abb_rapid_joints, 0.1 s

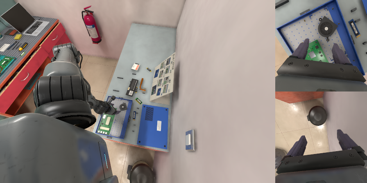R joints -34 60 -43 135 -5 -65 -167, 114 -222 160, 12 4 -99, 87 -49 9, 94. L joints -22 71 -72 111 36 -41 -96, 107 401 74, 35 16 -92, 39 -92 -1, 72. Torso joints 648. Base. Head 70 63. Camera 181 60 961, 15 43 -89, 94 -33 0
T_ROB_R: MoveAbsJ [-34.3,59.8,-42.7,134.8,-5.4,-65.0,-167.2], vmax, fine, tool0;
T_ROB_R: g_MoveTo 94.0;
T_ROB_L: MoveAbsJ [-22.1,70.9,-72.3,111.3,36.3,-41.1,-96.1], vmax, fine, tool0;
T_ROB_L: g_MoveTo 72.1;
Set_torso [647.8];
Set_base [0.0,0.0,0.0];
Set_head [70.5,62.8];

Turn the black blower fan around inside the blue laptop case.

T_ROB_R: MoveAbsJ [-34.3,59.7,-42.7,134.8,-5.5,-65.0,-167.1], vmax, fine, tool0;
T_ROB_L: MoveAbsJ [-18.5,74.0,-71.1,110.8,27.2,-36.5,-97.7], vmax, fine, tool0;
Set_base [-0.1,0.1,0.0];
Set_head [70.4,62.8];
